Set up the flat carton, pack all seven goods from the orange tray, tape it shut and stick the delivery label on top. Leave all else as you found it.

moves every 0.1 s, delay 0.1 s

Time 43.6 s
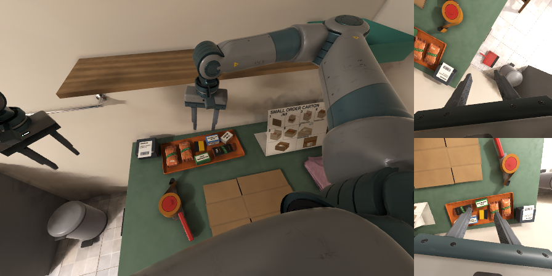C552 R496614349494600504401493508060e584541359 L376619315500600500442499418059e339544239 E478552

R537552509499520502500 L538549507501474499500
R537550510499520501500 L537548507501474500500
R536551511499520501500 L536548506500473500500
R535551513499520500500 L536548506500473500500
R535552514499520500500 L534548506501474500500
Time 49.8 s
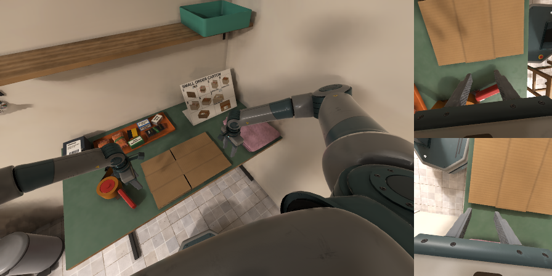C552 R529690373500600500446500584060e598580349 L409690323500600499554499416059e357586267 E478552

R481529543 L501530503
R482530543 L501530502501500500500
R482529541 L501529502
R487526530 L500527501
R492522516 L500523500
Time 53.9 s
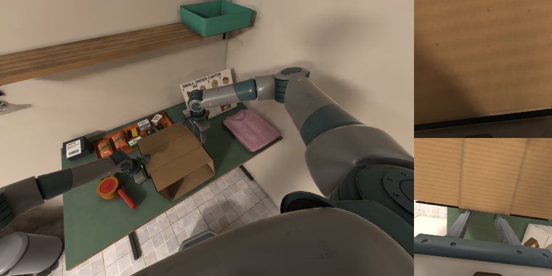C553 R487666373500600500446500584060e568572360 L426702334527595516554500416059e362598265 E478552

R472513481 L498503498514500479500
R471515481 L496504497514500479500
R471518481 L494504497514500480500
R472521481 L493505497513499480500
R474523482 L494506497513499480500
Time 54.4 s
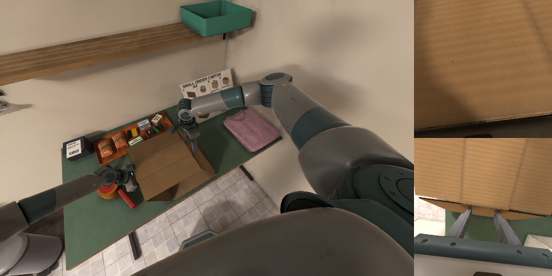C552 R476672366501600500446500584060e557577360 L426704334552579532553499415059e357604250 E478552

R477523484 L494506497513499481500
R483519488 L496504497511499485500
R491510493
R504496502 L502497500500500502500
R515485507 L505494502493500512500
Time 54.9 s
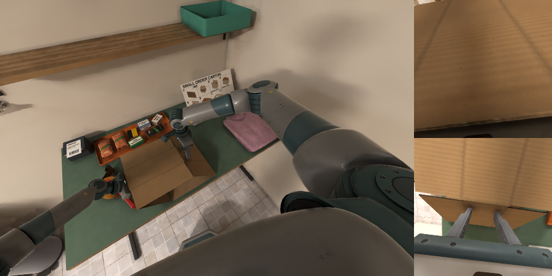C552 R469680362501600500446500584060e548583359 L424706333567562542554500416059e362618235 E478552

R523477513 L507491503489500518500
R528475516 L507491503488500521500
R530476518 L506491502487500521500
R533478519 L506492502486500522500
R534480519 L506493503486500523500e513470555
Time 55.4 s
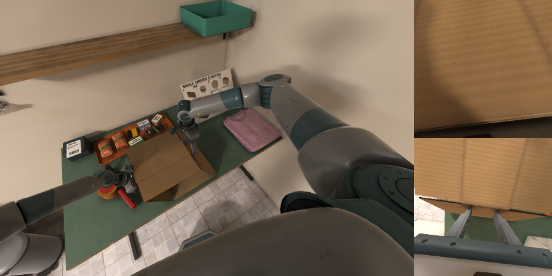C553 R476672366500600500446500584060e556578360 L426704334552579533553500416059e357603250 E478552

R536482521 L505492503486500522500e518476552
R542487524 L498482500490500517500
R547490528 L490470495
R538494522 L489472493
R523496512 L492481493499500502500
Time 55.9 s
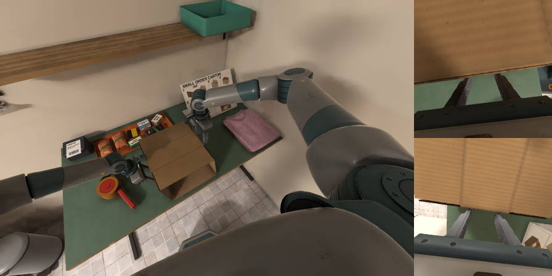C553 R493666377500600500446500584060e570572359 L425697334529594519553500415059e359592265 E478552

L498492496
hold
hold
hold
hold
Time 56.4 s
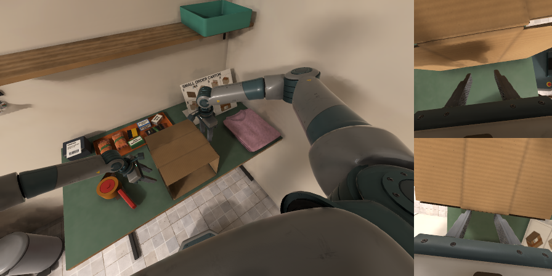C553 R497666379500600500446500584060e575571359 L424694333528594518553500415059e357589264 E478552

hold
hold
R501499499 L501499498
hold
R501499499
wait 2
R519503510e510498498 L494484495
R536508521e521499495 L488470491
R550515530e528501492 L483457489
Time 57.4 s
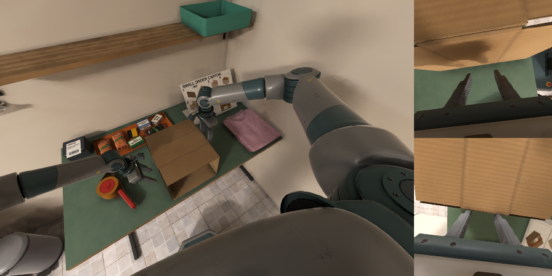C553 R498666380500600500446500584060e576571359 L424694333528594518553500415059e357588264 E478552

R551518529500502501490 L482454487500499500460
R540513518498507504500 L483456491498495498460
R526503506495513507500 L483460495496491496460
R514495495493518509500 L482463501494488494476
R509491490493521511500 L481465505494487493500
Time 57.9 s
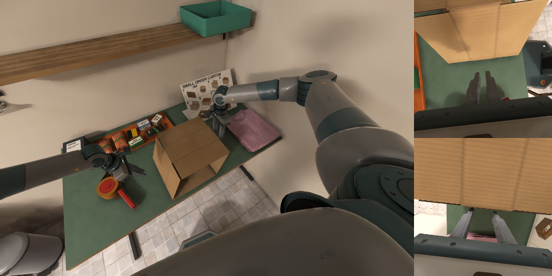C552 R514671389497600498451500587050e587572355 L417677330529594518557498418015e349578257 E478552

R508489487493522511500 L479467508493486493500
R507488486493522512500 L478468512494486493500
R507488485492521512500 L475470515494486494500e496485499
R506487485492521512500 L473472519494486494500e498485503
R506487484493521513500 L471473522494486494500e500488506
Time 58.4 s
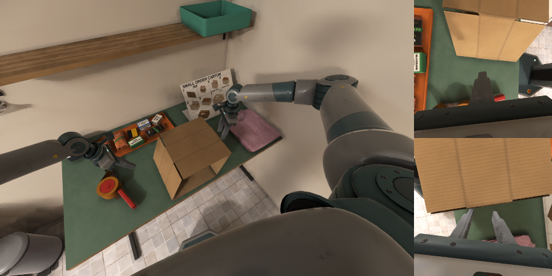C552 R518667385480598491478504598050e600573350 L408664333534593516571486431000e345572253 E478552

R506487483493521513500 L470474523494485494500
R506487482493521513500 L470473524494485494500
R506486481493521513500 L470473523494485494500
R505487481493521513500 L470473523494486493500
R505487480493521513500 L470473524494486493500
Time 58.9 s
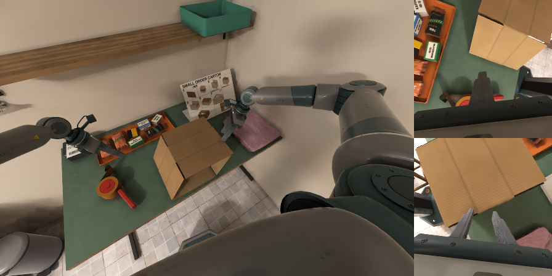C553 R520662379461592491506513599050e614572341 L396654343539591515581474448000e345567254 E478552

R504488480493521514500 L470473523494486494500
R504488479493521514500 L470472522494486494500
R504489479493521514500 L471472520494485494500
R504490478493521514500 L473473518494486494500
R503490478493520514500 L481480513496490496500
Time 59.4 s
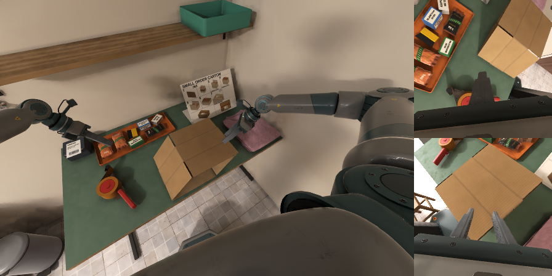C553 R522658371443582497531525592050e627571331 L384643352544588516587462467000e346564258 E478552

R503491477493520515500
R503492477493520515500
R503494476493520515500 L498498500500499500500
R502495476493520515500
R502496476493519515500
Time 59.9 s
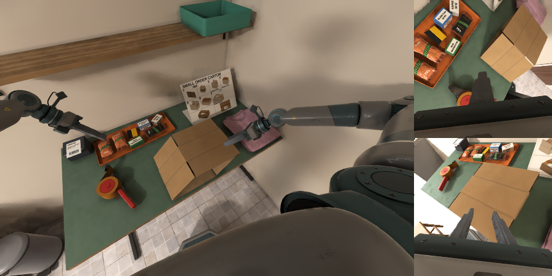C552 R523655363429570507548541577050e637569320 L380638356546587516588458477000e347563260 E478552

R501497479494517514500
R501499481495515512500
R500500483495514511500
R500501485495512509500e506510487
R499500487496510508500e507514485 L500499498
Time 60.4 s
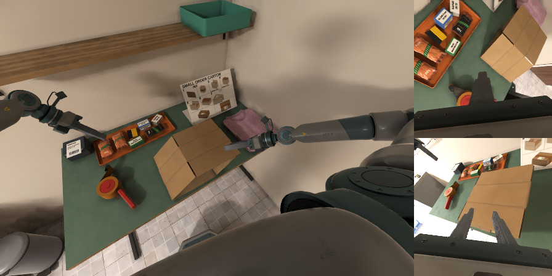C552 R524655356420557520556557560050e642568313 L379638356546587516588458477000e347563261 E478552

R500501489497509507500e505516485
R500501489497508507500e504514487
R500501488497509508500e503512489
R500502485495512510500e502512490
R499505482493515513500e501515491
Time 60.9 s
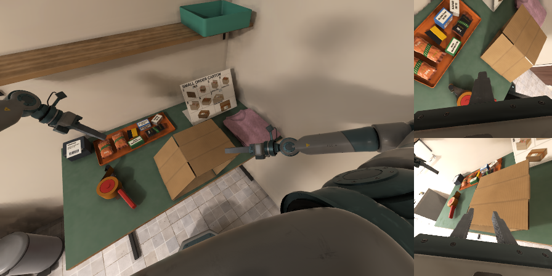C552 R524655351418550528557566550050e644572308 L379638356546587516588458477000e347563261 E478552

R499507481492517515500
R499509480492518516500
R499510481491518516500
R498512482491518516500
R497514484490518516500
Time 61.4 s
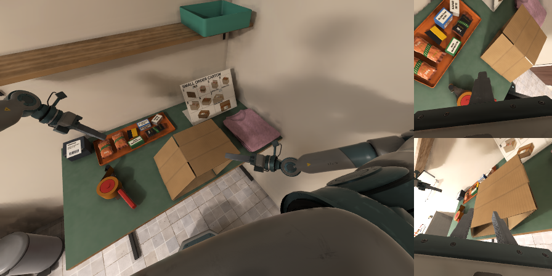C552 R524659345417537542551580530050e644580304 L379638356546587516588458477000e347563261 E478552

R496516485490518516500
R496516488490517516500
R495517490490517516500
R494517493489517515500
R492516496489517515500
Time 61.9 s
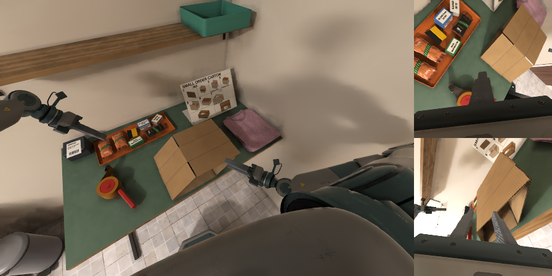C552 R523665339422526557536593507050e641594299 L379638356546587516588458477000e347563261 E478552

R491516500488517515500
R490514503489515514500
R493509502492510510500
hold
hold
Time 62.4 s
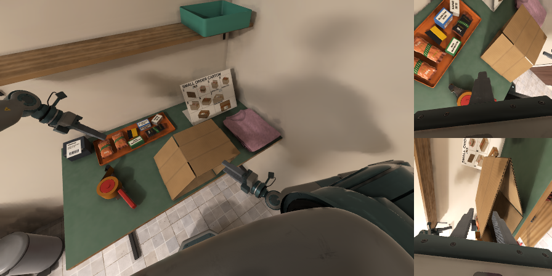C552 R519671339431521569517598487050e635608294 L379638356546587516588458477000e347563261 E478552

R500500499
hold
hold
hold
R510511505502500501500
R516521512504501503500
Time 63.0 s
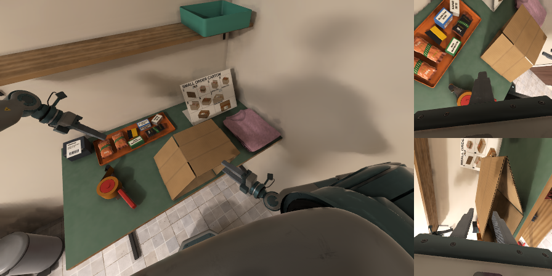C552 R519672340431521570515598485050e634609293 L379638356546587516588458477000e347563261 E478552

R508523522505501505500
R490517531505501505500e479522509
R475509537505501505500
R466504540505501505500
R463502540505500505500
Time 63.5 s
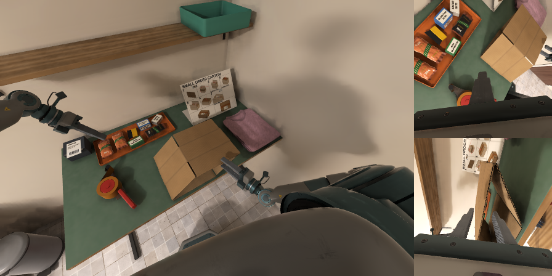C552 R517679350431512571508599491050e629615295 L379638356546587517588458477000e347563261 E478552

R462499540505500505500
R462498540506501504500
R464497538505501504500
R474497527504501503500
hold
